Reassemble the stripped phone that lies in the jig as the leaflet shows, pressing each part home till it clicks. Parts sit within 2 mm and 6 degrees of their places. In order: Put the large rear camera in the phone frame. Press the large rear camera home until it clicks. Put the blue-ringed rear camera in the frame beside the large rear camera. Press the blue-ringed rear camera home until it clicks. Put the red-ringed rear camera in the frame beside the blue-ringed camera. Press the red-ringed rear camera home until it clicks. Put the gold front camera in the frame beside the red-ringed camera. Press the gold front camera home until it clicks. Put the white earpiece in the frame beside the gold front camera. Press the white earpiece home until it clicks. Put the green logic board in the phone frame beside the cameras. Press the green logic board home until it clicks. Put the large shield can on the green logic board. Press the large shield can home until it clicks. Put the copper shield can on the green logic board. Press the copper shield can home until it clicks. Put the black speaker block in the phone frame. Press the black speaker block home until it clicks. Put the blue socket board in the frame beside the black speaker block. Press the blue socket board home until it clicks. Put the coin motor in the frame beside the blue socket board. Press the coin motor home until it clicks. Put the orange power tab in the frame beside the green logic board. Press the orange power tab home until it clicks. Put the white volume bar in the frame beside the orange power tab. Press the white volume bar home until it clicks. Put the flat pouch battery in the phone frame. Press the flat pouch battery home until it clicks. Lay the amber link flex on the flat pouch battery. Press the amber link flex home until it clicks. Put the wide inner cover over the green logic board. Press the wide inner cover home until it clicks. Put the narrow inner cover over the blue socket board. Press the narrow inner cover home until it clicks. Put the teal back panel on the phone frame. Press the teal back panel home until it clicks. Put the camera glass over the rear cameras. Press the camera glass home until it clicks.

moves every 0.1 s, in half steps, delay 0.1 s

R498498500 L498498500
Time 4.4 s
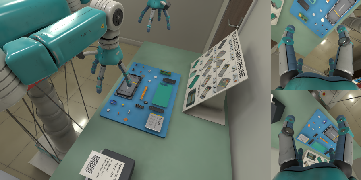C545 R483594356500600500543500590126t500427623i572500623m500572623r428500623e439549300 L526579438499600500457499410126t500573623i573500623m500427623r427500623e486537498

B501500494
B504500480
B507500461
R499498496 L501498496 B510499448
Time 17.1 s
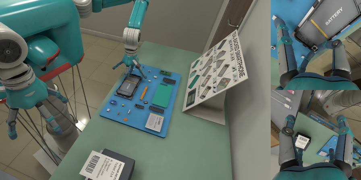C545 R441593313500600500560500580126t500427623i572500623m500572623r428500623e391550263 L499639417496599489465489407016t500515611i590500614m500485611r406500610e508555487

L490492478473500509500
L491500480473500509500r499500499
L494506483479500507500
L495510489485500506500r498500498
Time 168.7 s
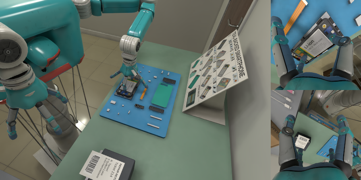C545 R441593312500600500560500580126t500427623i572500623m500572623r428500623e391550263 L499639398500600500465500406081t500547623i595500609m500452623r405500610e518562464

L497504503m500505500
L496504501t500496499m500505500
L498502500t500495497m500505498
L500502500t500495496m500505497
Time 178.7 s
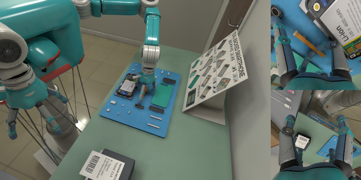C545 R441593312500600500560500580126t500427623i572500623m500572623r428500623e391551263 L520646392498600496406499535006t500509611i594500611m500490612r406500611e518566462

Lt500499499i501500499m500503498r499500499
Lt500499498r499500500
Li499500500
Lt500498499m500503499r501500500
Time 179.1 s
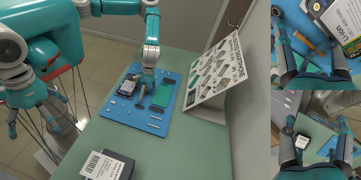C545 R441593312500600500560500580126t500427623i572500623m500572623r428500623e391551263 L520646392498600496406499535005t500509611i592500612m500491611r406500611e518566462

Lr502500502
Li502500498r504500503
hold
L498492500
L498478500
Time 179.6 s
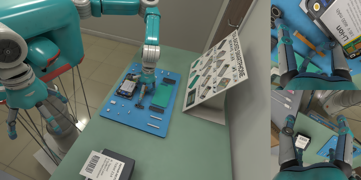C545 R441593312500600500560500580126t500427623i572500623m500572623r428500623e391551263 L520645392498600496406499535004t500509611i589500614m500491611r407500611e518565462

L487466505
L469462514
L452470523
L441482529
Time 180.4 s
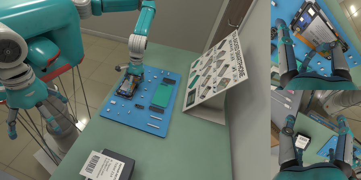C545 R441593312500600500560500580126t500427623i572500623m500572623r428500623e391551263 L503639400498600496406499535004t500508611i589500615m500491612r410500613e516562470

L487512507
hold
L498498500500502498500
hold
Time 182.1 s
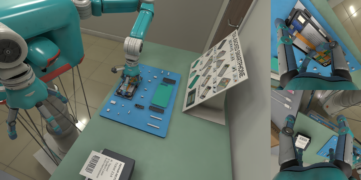C545 R441593312500600500560500580126t500427623i572500623m500572623r428500623e391551263 L501643401497600497406499535004t500509612i589500615m500491612r410500613e516564470

Lt500504500m500496500
Lt500504500i499500501m500496500
Li501500500
L500498500
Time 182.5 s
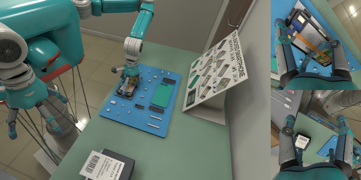C545 R441593312500600500560500580126t500427623i572500623m500572623r428500623e391551263 L501643401497600497406499535012t500513611i590500614m500487612r410500613e516564470

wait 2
L498498500i501500499
Li501500499
hold
L498496500
L494488501503500505500
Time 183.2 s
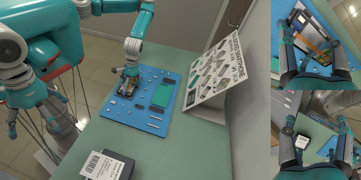C545 R441593312500600500560500580126t500427623i572500623m500572623r428500623e391551263 L501643401497600497406498535014t500513611i587500616m500486612r409500613e516564470

L488478501505500511500i503500498
L481480499509500520500i505500496r499500499e504490484
L477486498513500528500r496500497e507496478
L474494496516502529500i504500497r495500496e509506469
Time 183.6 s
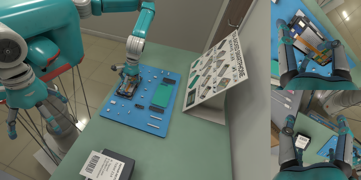C545 R441593312500600500560500580126t500427623i572500623m500572623r428500623e391550263 L497640401483598503408483534014t500513611i589500615m500486612r409500612e517562467

L474500496514502530500
L479502497510500524500r497500498
L485504500508500516500i504500497
L492508502i504500497
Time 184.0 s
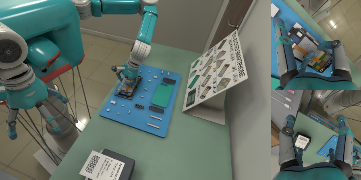C545 R441593312500600500560500580126t500427623i572500623m500572623r428500623e391551263 L492640400466593512413464533014t500513611i592500612m500486612r404500609e518565462

L496508501
L498508500i503500497
L498512500
L497516503
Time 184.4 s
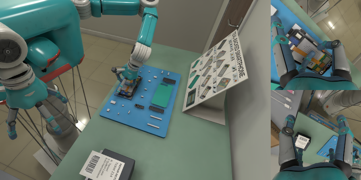C545 R441593313500600500560500580126t500427623i572500623m500572623r428500623e391551263 L493642400466593512413464533010t500513611i595500609m500490609r404500609e519566462

L495518503
L495518503
L493518504m500494505
Lm500492507
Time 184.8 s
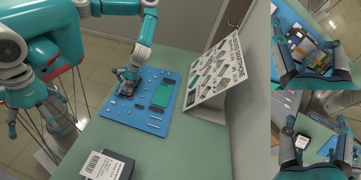C545 R441593313500600500560500580126t500427623i572500623m500572623r428500623e391551263 L493643400468594511412466533007t500513611i596500609m500493607r404500609e519566462

Lm500490508
Lm500489508
Lm500488509
L491512504m500487509
L493498504m500486510
L497482505501496506500m500486509
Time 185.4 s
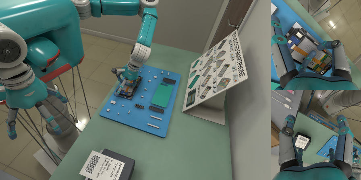C545 R441593313500600500560500580126t500427623i572500623m500572623r428500623e391551263 L492641400467594512412465532013t500513611i596500609m500487613r404500609e518566462

L516476506500486502500m500488507
L534478510499476496500m500495502
L540482512498470492500m500505496
L543486514498466492500m500508494
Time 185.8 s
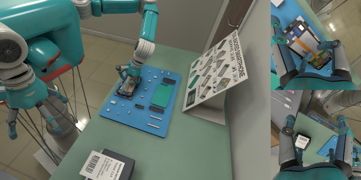C545 R441593312500600500560500580126t500427623i572500623m500572623r428500623e391551263 L498638402468594506407467519020t500513611i596500609m500480616r404500609e517563468

L547490513500464492500
L547492513500464492500
L544492511500466492500
L544494511500466492500
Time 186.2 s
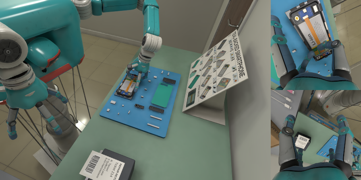C545 R441593312500600500560500580126t500427623i572500623m500572623r428500623e391551263 L509636404473596498404473493014t500513611i596500609m500486612r404500609e515560474

L544496511502466491500
L547496513502464491500e493486514
L546496511502464491500
L547496513502466491500
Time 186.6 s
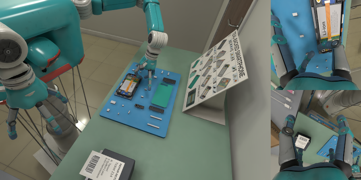C545 R441593312500600500560500580126t500427623i572500623m500572623r428500623e391551263 L520636407481598493409480464014t500513611i596500609m500486611r404500609e513558477

L544498511504466493500
L544500511504466493500
L544500511504466493500
L544500511504466493500
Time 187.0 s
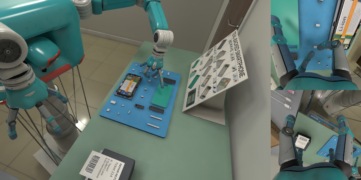C545 R441593312500600500560500580126t500427623i572500623m500572623r428500623e391551263 L530636409487599492418485444014t500513611i596500609m500486611r404500609e513557478

L544502511504466493500
L546504511504464493500
L546504511507464494500
L544504511507466494500t500504500m500496500
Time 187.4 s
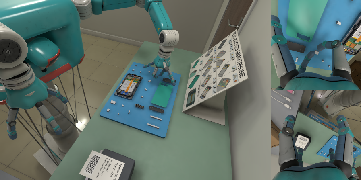C545 R441593312500600500560500580126t500427623i572500623m500572623r428500623e391551263 L540638411494600493436491424014t500513611i596500609m500486611r404500609e514558476

L544506511507466494500t500505500m500495500
L544510510507468494500t500503500m500497500
L539512509505470497500t500507500m500492500
L533514508505474497500
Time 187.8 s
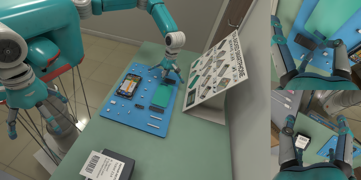C545 R441593312500600500560500580126t500427623i572500623m500572623r428500623e391551263 L550640413498600497456497410024t500519612i596500609m500481611r404500609e515560473

L524516506503482497500
L516518504501488498500
Lt500501500
L500502502
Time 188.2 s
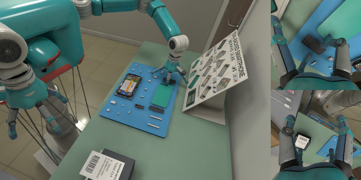C545 R442593312500600500560500580126t500427623i572500623m500572623r428500623e391551263 L553644414500600499465499406034t500524611i596500609m500476611r404500609e516562471

hold
hold
hold
L498496500
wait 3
L498502500
L498506500
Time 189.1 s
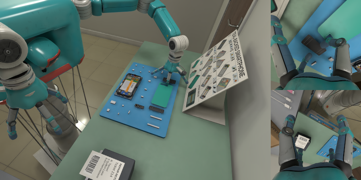C545 R441593312500600500560500580126t500427623i572500623m500572623r428500623e391551263 L554644414500600499465499406035t500524611i596500609m500476611r404500609e516562471

L498508500
L498506500
L498504500
hold
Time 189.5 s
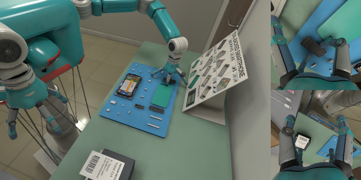C545 R441593312500600500560500580126t500427623i572500623m500572623r428500623e391551263 L553646414500600499465499406035t500524611i596500609m500476611r404500609e516563471

hold
Lt500499499m500501499
L498498500t500498499i498500502m500503499r501500501
Lt500496500i501500500m500503500r500500499
Lt500496500m500505500
L500498502t500496500
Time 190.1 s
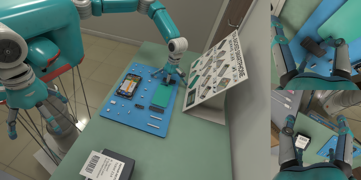C545 R441593312500600500560500580126t500427623i572500623m500572623r428500623e391551263 L553646414500600499465499406028t500520611i596500608m500479611r405500610e516564471

Lt500497500m500505500r498500498
Lt500500499m500502499r498500498
Li499500501r499500499
L498500500
Li498500501r499500500
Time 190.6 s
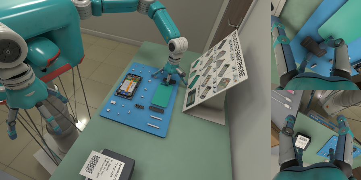C545 R441593312500600500560500580126t500427623i572500623m500572623r428500623e391551263 L554646414500600499465499406027t500521611i595500610m500480611r408500612e516564471

hold
hold
L496480501i497500502r501500501e502484500
L488462501i498500502r503500502
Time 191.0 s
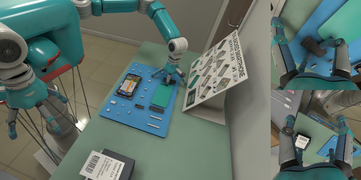C545 R441593312500600500560500580126t500427623i572500623m500572623r428500623e391550263 L553646414500600499465499406027t500521611i592500611m500480611r407500611e516562471

L467452498
L440456499t500498500i499500501r501500500
L419462498r501500500
L402474496502500501500
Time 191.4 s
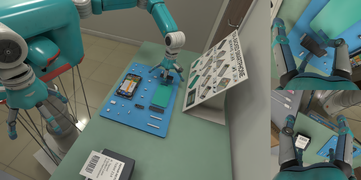C545 R441593312500600500560500580126t500427623i572500623m500572623r428500623e391550263 L544637414500600499465499406027t500521611i591500613m500480611r410500613e514556476

L396484496
L396492496
L396502496
L398508497
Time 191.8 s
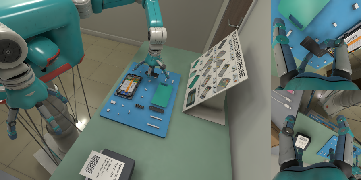C545 R441593312500600500560500580126t500427623i572500623m500572623r428500623e391550263 L522635413500600500465500406027t500520611i590500613m500480611r411500614e512554480

L415514497498502500500
L431520497
L452524500
L473522501e506508484
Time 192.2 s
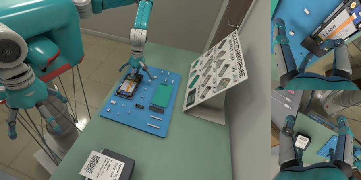C545 R441593313500600500560500580126t500427623i572500623m500572623r428500623e391550263 L505639412500600499464499407027t500520611i590500613m500480611r411500614e512557479

L490512501e504502491
L498502499
hold
hold
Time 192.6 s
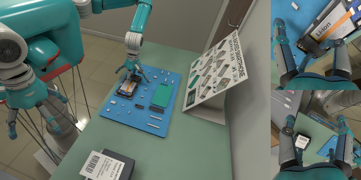C545 R441593312500600500560500580126t500427623i572500623m500572623r428500623e391550263 L503641412499600499464499407027t500520611i590500613m500480611r411500614e513557478

hold
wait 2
L499502502502498500500
L499504504
L499504502
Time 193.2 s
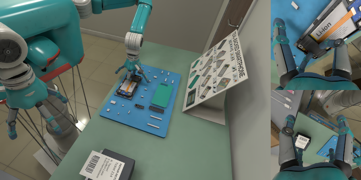C545 R441593312500600500560500580126t500427623i572500623m500572623r428500623e391550263 L503642412500600500465500406027t500520611i590500613m500480611r411500614e513558477

L499504502
hold
Lt500499499m500501500r499500500
L500498500r499500500
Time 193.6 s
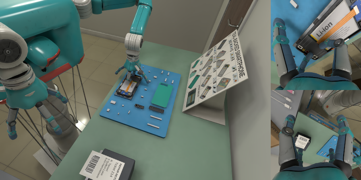C545 R441593312500600500560500580126t500427623i572500623m500572623r428500623e391550263 L503643412500600500465500406027t500520611i590500613m500480611r411500613e513558477

Lt500501500m500499500r501500500
Lt500503500m500498500
Lm500497500
Li503500498r496500498
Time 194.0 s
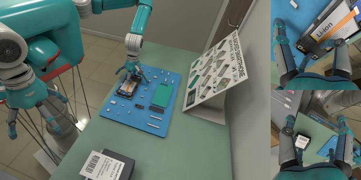C545 R441593312500600500560500580126t500427623i572500623m500572623r428500623e391550263 L503643412500600500465500406031t500522611i590500613m500478611r412500614e513558477

Lt500501500i504500497m500498500r494500497
Li504500496r494500496
hold
Li503500497
